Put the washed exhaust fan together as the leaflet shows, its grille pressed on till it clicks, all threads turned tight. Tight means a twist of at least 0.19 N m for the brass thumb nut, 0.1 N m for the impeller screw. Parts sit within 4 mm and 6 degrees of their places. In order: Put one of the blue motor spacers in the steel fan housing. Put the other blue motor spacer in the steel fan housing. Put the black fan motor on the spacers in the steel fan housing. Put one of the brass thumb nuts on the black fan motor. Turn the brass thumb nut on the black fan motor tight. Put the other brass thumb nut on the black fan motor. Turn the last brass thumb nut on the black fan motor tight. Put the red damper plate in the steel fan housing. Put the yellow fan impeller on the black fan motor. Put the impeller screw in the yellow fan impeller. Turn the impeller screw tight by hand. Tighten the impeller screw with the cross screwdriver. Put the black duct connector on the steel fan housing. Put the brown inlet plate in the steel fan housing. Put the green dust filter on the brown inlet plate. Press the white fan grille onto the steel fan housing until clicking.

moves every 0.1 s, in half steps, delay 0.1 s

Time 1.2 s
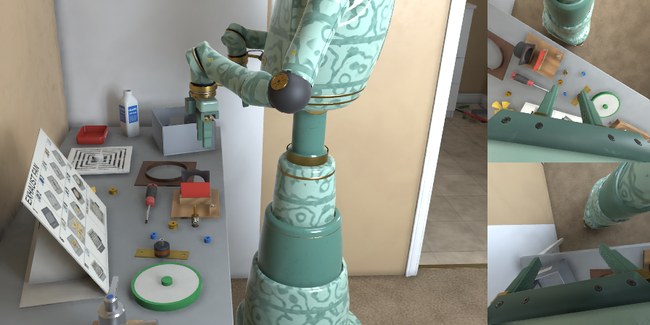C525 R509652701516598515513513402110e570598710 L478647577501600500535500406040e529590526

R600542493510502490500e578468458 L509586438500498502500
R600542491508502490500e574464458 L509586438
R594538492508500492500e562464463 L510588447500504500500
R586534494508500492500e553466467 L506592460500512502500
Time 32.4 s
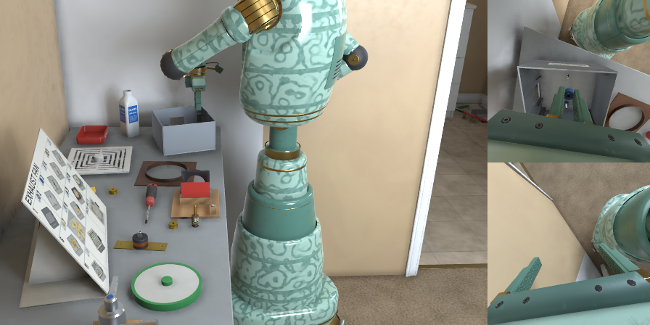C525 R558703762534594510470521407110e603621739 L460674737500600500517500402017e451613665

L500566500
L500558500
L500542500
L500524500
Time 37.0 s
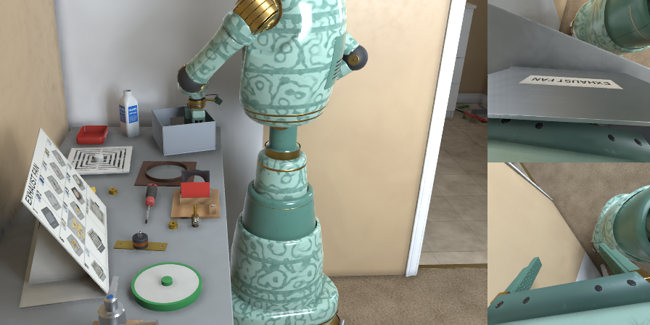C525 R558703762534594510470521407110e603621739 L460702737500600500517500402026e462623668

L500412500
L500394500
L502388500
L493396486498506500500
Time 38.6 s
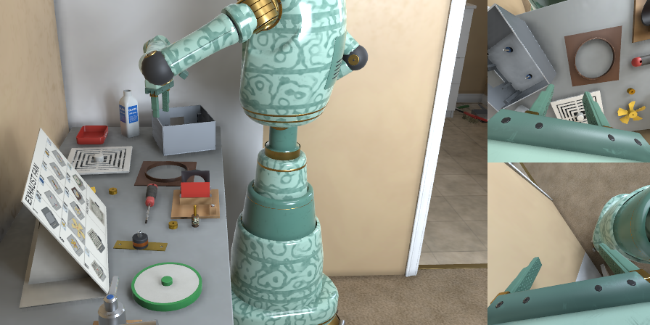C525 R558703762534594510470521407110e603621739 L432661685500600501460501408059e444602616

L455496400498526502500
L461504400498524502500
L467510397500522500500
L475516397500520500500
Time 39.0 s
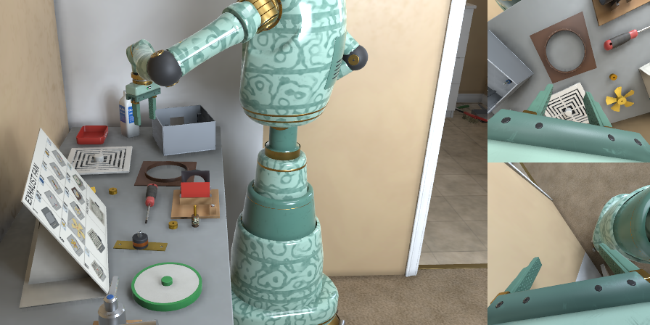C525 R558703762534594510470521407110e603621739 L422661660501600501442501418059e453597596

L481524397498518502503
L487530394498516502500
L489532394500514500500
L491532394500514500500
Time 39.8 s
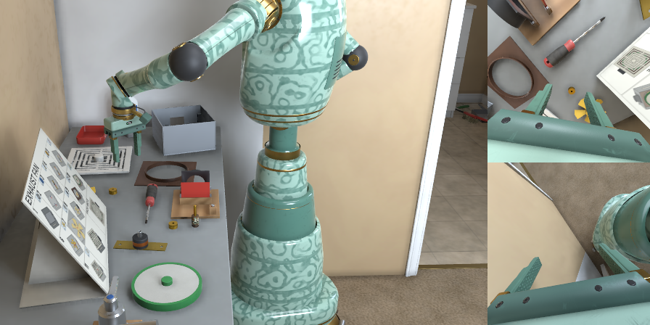C525 R558703762534594510470521407110e603621739 L417673618500600500426500432062e468588578

L515522395500508500500
L523520395500506500500
L531518398500504502500
L537516398
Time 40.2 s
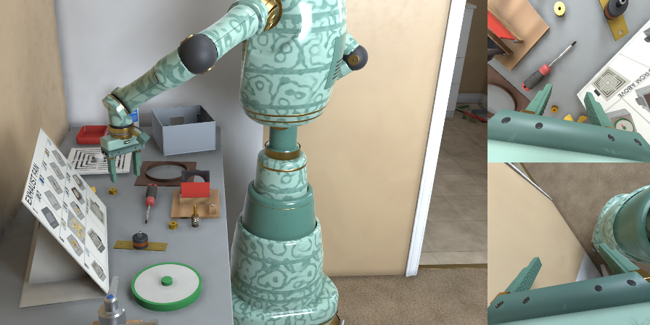C525 R558703762534594510470521407110e603621739 L421678595500600501423501436062e475582573

L539514396498502500500
L539514396
L541514398500502500500
L539514402500502500500
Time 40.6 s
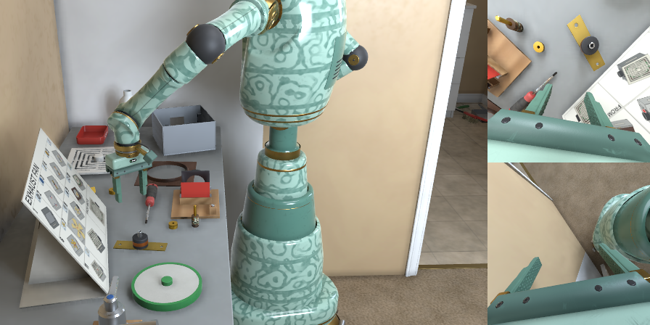C525 R558703762534594510470521407110e603621739 L430682573500600500422500437062e480575569

L536512406498502500500
L529510427498502500500
L520506451
L511504475500502500500
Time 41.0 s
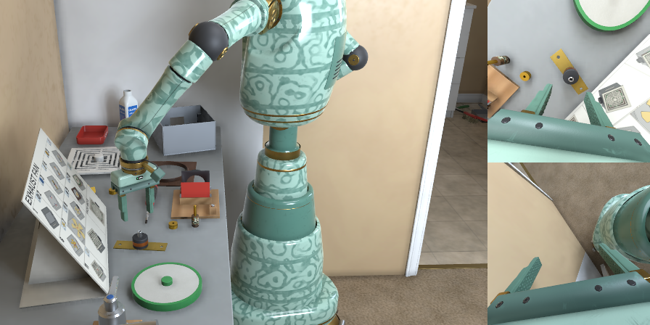C525 R558703762534594510470521407110e603621739 L437684555500600500421500438062e481573569

hold
hold
hold
hold
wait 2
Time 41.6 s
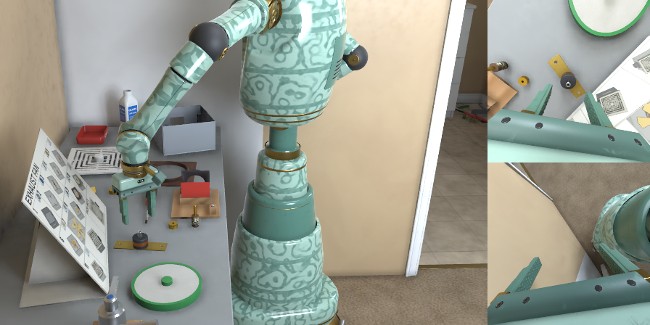C525 R558703762534594510470521407110e603621739 L437684553500600500421500439062e481574569

L500510500
L500524500500500500497
L502544502
L502560502
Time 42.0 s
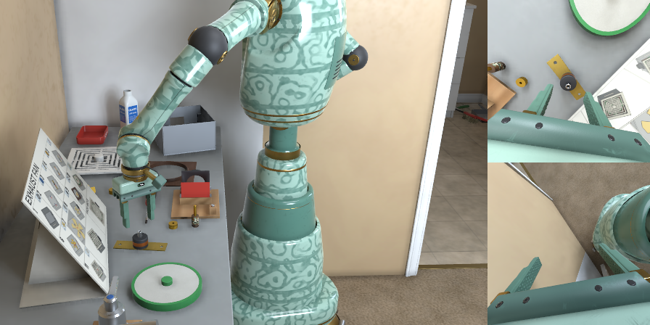C525 R558703762534594510470521407110e603621739 L437688553500600500421500439059e481576569

L500566500
L500560500
L500540500498500500500
L500522500
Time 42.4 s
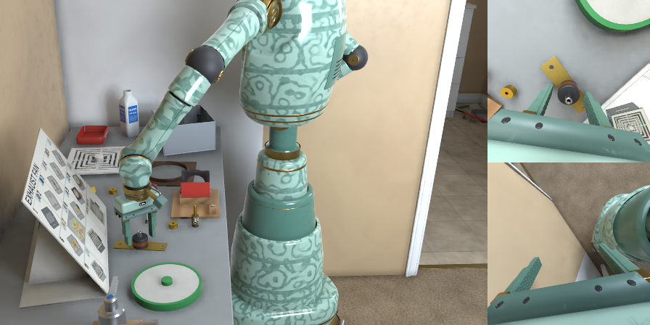C525 R558703762534594510470521407110e603621739 L438701553500600501421501439059e479589573

hold
hold
hold
hold
L500500500500500500469
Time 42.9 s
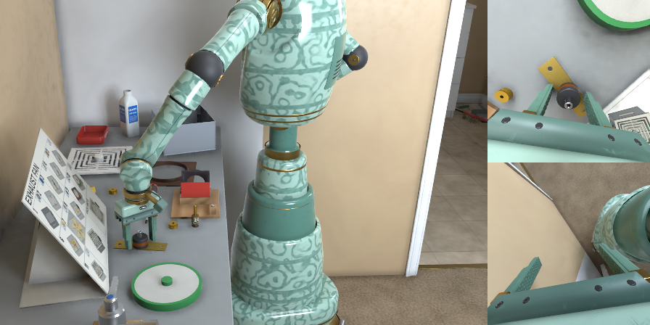C525 R558703762534594510470521407110e603621739 L438703553500600500421500439059e479592574

hold
hold
hold
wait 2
L498466506
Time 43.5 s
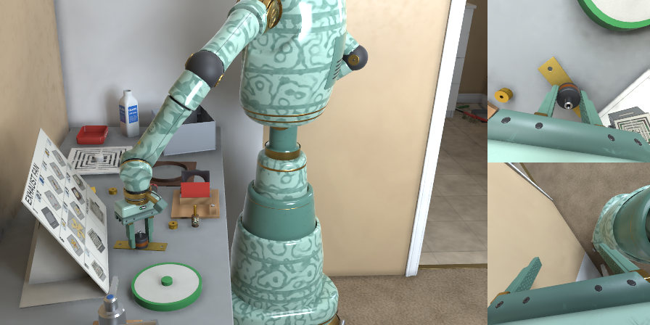C525 R558703762534594510470521407110e603621739 L438703553500600500421500439039e479592574

L497434516
L488418543
L481422573502502500500
L480430589
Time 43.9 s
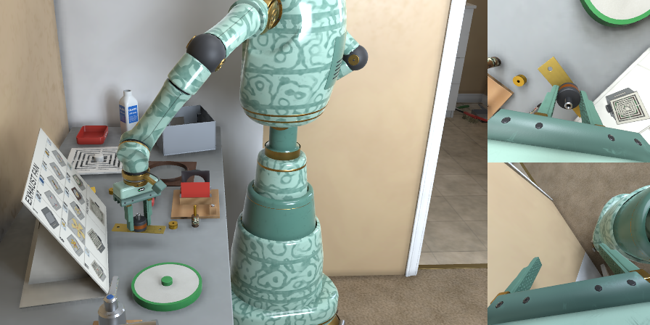C525 R558703762534594510470521407110e603621739 L436691560500600499421500439039e480581570

L482440595
L487454603
L491464609500498500500
L493468612500496500500
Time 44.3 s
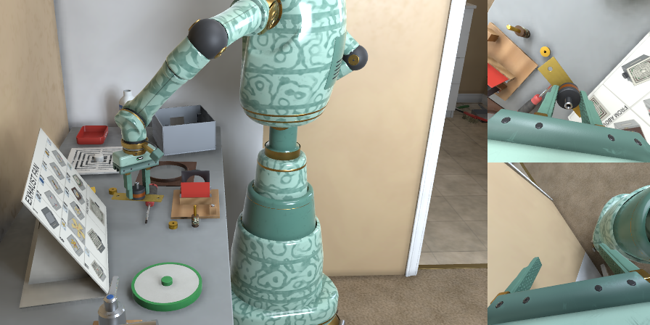C525 R558703762534594510470521407110e603621739 L433680580500600500421500439039e481572569

L493468610502496500500
L493468610
L493468610502498500500
L493470608500496500500
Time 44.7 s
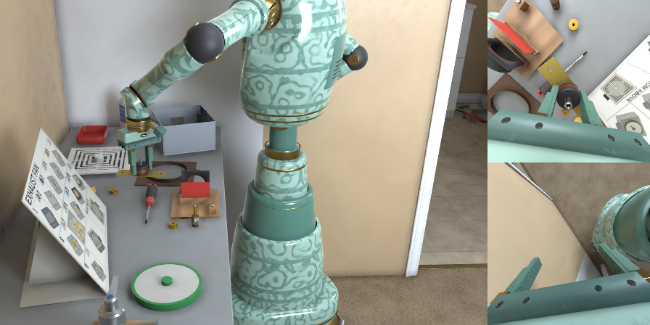C525 R558703762534594510470521407110e603621739 L431672607500600500422500437039e478576570

L493470608500496500500e467542524
L493470608502496498500e459542530
L493468610
L495470610500498500500
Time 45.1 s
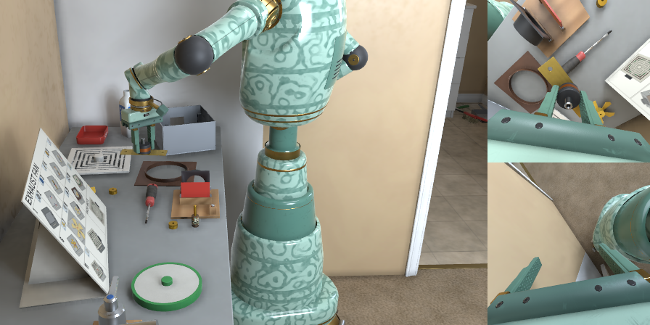C525 R558703762534594510470521407110e603621739 L429667627500600500424500435039e472583574

L495470608500496500500
L497474608500494500500
L501478608502494500500
L507482610502494500500
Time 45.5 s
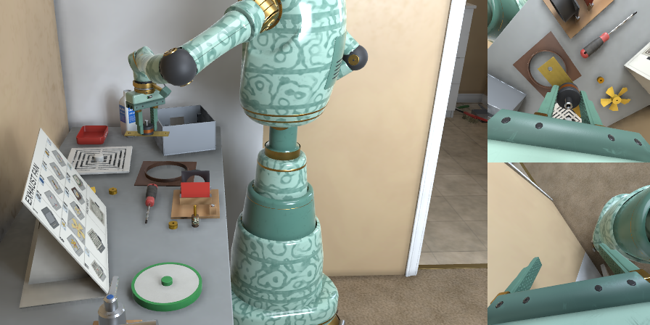C525 R558703762534594510470521407110e603621739 L428661651500600499426500433039e462593585

L511486612502492500500
L517492609500490500500
L521494607500488500500
L525498609502486500500
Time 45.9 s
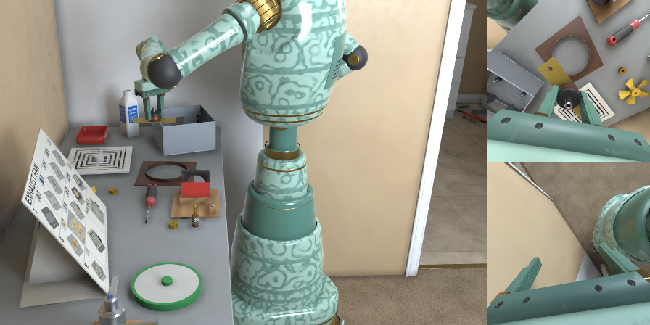C525 R558703762534594510470521407110e603621739 L431659675500600499430500428039e451600602

L527500609502486500500
L529500609502488500500
L529500611500488500500
L527500609500486498500
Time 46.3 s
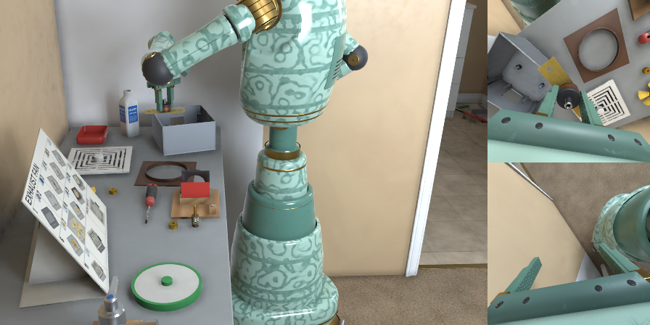C525 R558703762534594510470521407110e603621739 L437659698500600500438500422039e443605623

L527502607502486500500e499512604
L529512605502486500500e511518602
L531524599502486500500
L528542583502486500500
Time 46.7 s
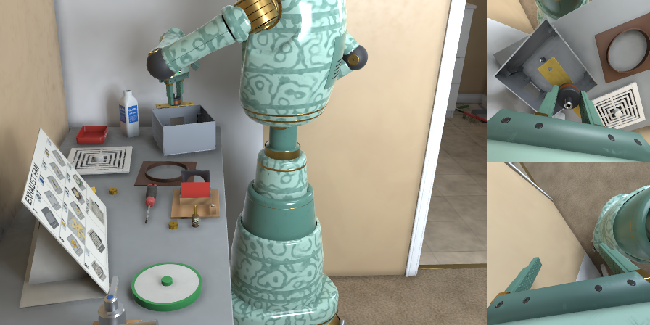C525 R558703762534594510470521407110e603621739 L444663724500600499447500415039e444608651

L523560561502490500500
L514572533502494500500
L504578510
L500578498
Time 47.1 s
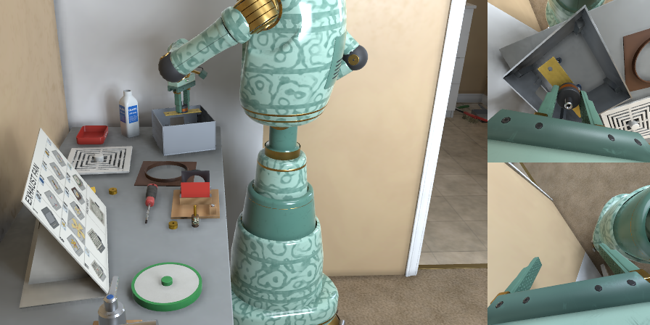C525 R558703762534594510470521407110e603621739 L447675733500600500452500412039e449613660

L500570496
L500550496
L500532496
L498514496
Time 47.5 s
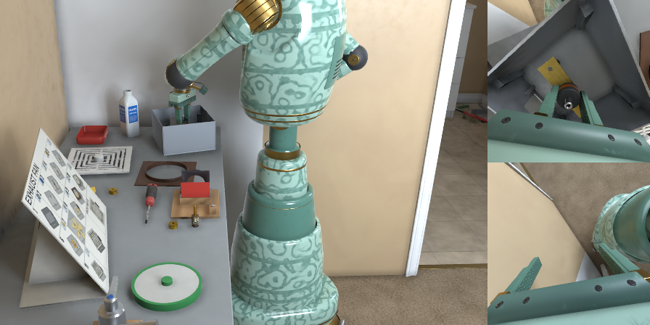C525 R558703762534594510470521407110e603621739 L447688732500600500452500412039e454619662

hold
hold
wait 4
L500500500
L502506500
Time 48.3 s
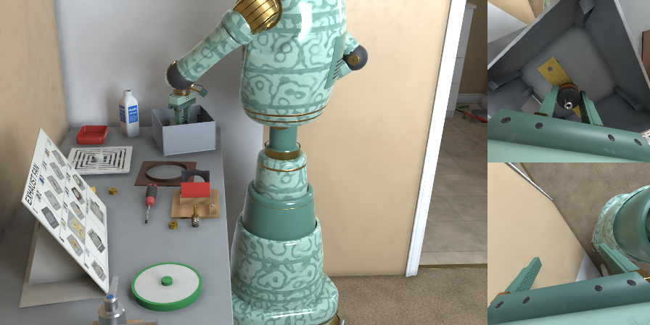C525 R558703762534594510470521407110e603621739 L447689732500600500452500412039e455619661

L502508498
L502508498
L502508498
L502510500
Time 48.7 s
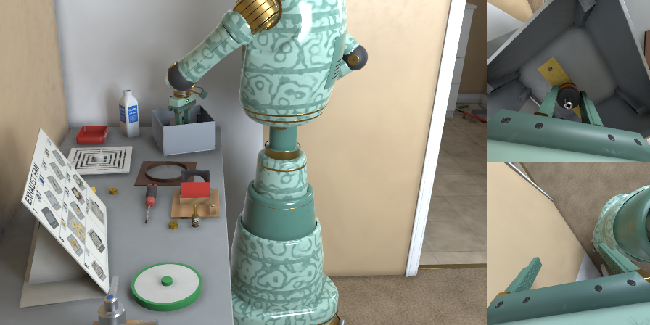C525 R558703762534594510470521407110e603621739 L447692732500600500452500412039e456620661

L502510500
L500508500
L500508500
L500510500
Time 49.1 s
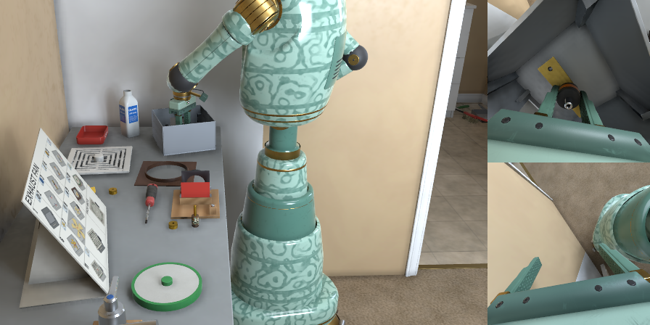C525 R558703762534594510470521407110e603621739 L447694732500600500452500412039e457621662

L502510500
L500510500
L500508500
L500508498
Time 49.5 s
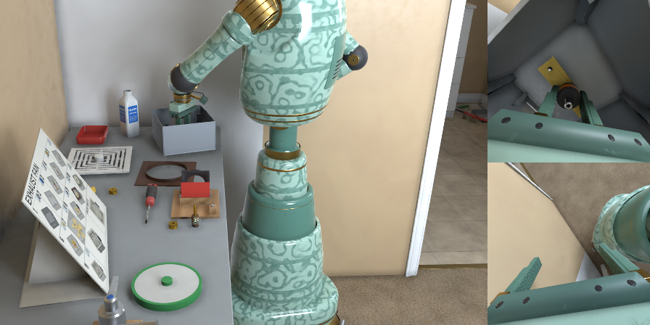C525 R558703762534594510470521407110e603621739 L447697732501600500452500412039e458621663

L500510498
L500510500
L500508502
L500506500
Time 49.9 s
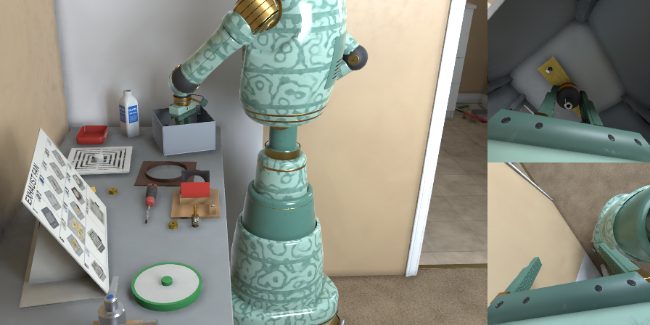C525 R558703762534594510470521407110e603621739 L447699732501600500452500412039e458622663

L502504500
L502504500
hold
hold
L500502500500500500513
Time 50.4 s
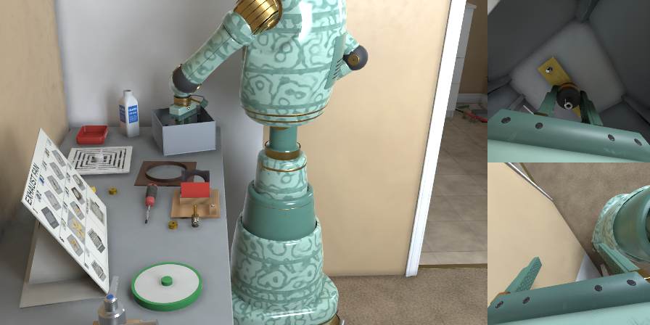C525 R558703762534594510470521407110e603621739 L447699732499600499452499412039e459622664

L500498500
L500482500
L500462498
L500432498
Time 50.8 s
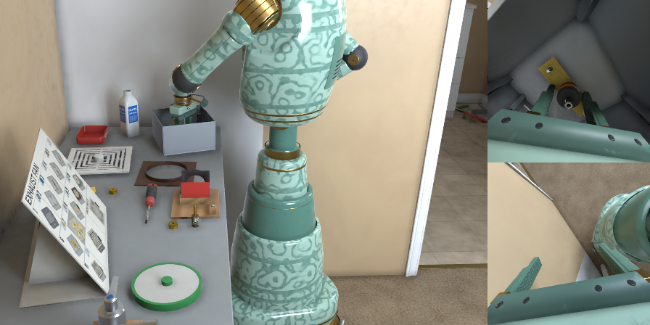C525 R558703762534594510470521407110e603621739 L447698732499600499452499412052e458622664

L502408498
L500398496500498500500
L497400488500494500500
L492418460498484498500
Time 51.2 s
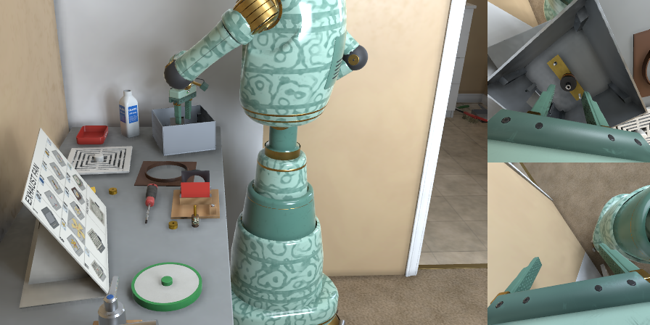C525 R558703762534594510470521407110e603621739 L447681731499600500452499412052e452617659

L485440429498474498500
L478464407500470498500
L473482397500470498497
L473492395498468498500
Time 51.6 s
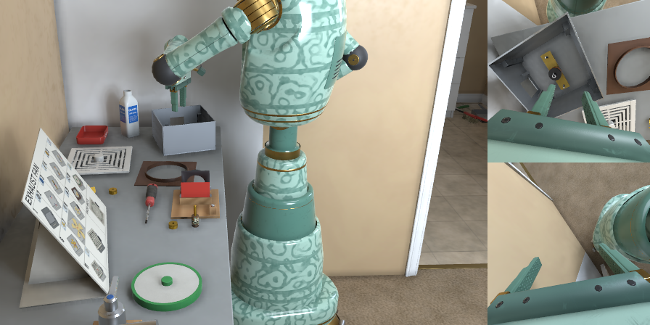C525 R558703762534594510470521407110e603621739 L444667719499600500467500406052e445612646

L473492395498470498500
L473492395498470498500
L471496395500472500500
L467502399500476500500
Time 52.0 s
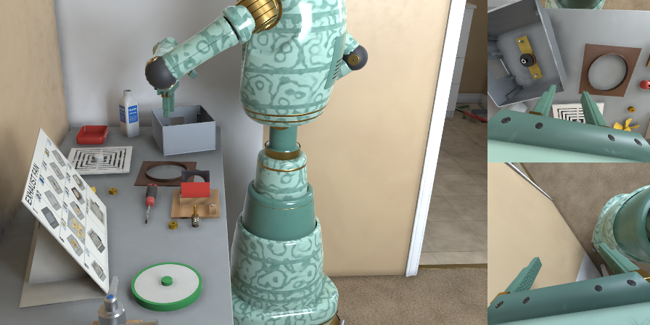C525 R558703762534594510470521407110e603621739 L438665696500600500489500401049e445608624

L461508404498480500497
L455516406498484500500
L452524410500488500500
L450530412500490500500
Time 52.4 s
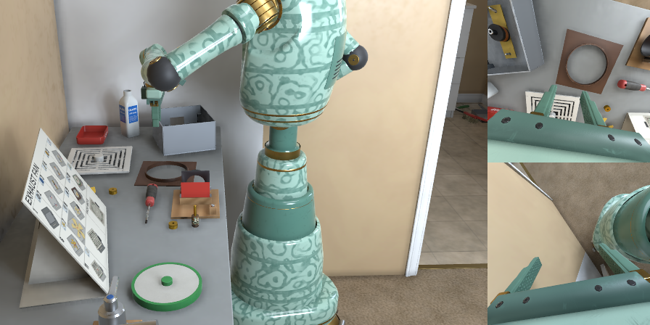C525 R558703762534594510470521407110e603621739 L428667673499600500505500400046e452603603

L448532412500492500500
L448532412500494500500
L448532412500494500500
L446532412500494502500
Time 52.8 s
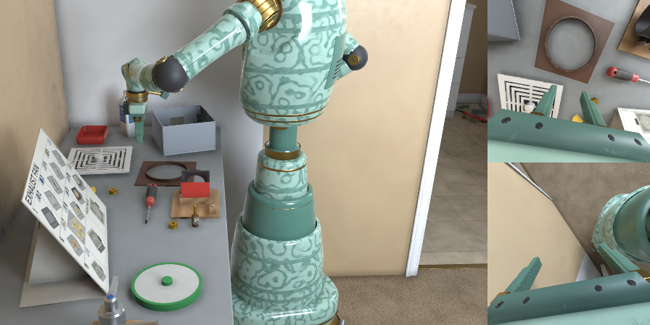C525 R558703762534594510470521407110e603621739 L419674656500600500510500401046e456601596

L448534414500494502500
L452542414
L460548422
L469542437
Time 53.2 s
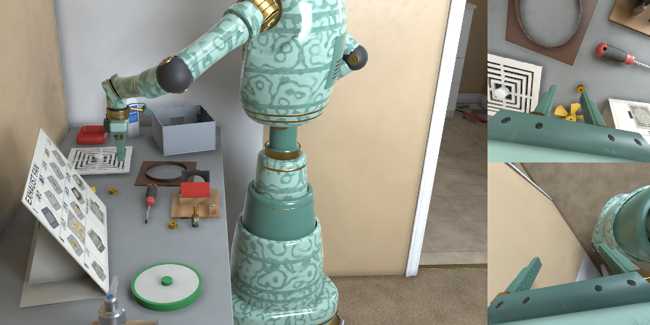C525 R558703762534594510470521407110e603621739 L408682637500600500514500401046e459601592

L480534457
L489518478
hold
L500500500498502500500
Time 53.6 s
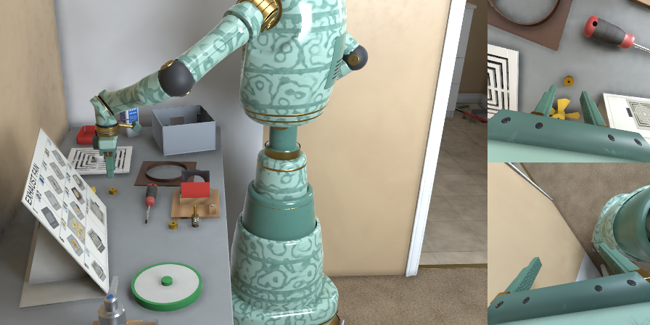C525 R558703762534594510470521407110e603621739 L403689627500600501514501401046e459603593

hold
hold
hold
hold
L500508502
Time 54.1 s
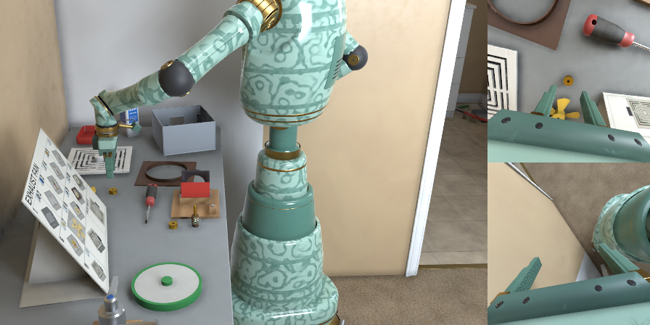C525 R558703762534594510470521407110e603621739 L403689627500600500513500401046e459603594

L500520502500500500497
L502538502
L502552502
L502554500
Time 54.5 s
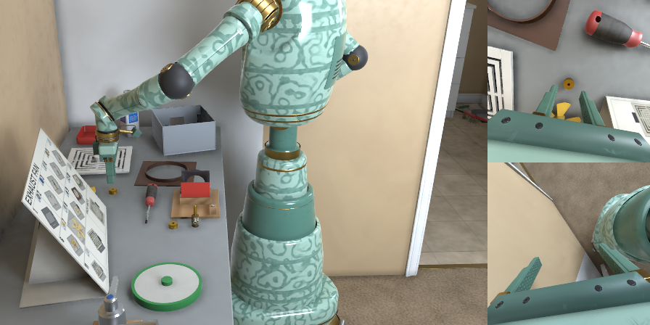C525 R558703762534594510470521407110e603621739 L403695627500600500513500401043e459605596

L500546500
L500530500500498502500
L500516502
L500506500
